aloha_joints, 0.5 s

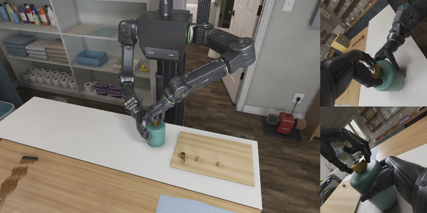R joints 9 6 -31 97 41 -26 50, 514 84 78, 12 96 -24, 99 -13 1, 81, tips 12 -9 104, 17 92 103, 4 88 106, -10 88 103, -24 82 88. L joints 100 42 -116 102 103 -33 -14, 516 91 132, 0 0 -100, -41 91 0, 41, tips 13 -12 104, 20 -66 106, 5 -66 105, -8 -33 55, -18 -33 50. Torso joints 779. Base. Camera 1162 325 755, -75 -24 -62, -30 95 -1
[1.746, 0.741, -2.025, 1.782, 1.791, -0.582, -0.249, 0.51, 0.013, -0.012, 0.104, 0.020, -0.066, 0.106, 0.005, -0.066, 0.105, -0.008, -0.033, 0.055, -0.018, -0.033, 0.050, 0.158, 0.100, -0.535, 1.685, 0.714, -0.447, 0.874, 1.00, 0.012, -0.009, 0.104, 0.017, 0.092, 0.103, 0.004, 0.088, 0.106, -0.010, 0.088, 0.103, -0.024, 0.082, 0.088, 0.779, 0.000, 0.000, 0.000]

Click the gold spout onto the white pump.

[1.709, 0.861, -1.872, 1.763, 2.005, -0.657, -0.456, 0.54, 0.013, -0.011, 0.104, 0.020, -0.068, 0.106, 0.005, -0.068, 0.105, -0.008, -0.033, 0.055, -0.018, -0.033, 0.049, 0.163, 0.103, -0.537, 1.684, 0.717, -0.450, 0.874, 0.88, 0.012, 0.025, 0.107, 0.017, 0.079, 0.107, 0.003, 0.076, 0.107, -0.010, 0.083, 0.104, -0.024, 0.082, 0.088, 0.779, 0.000, 0.000, 0.000]
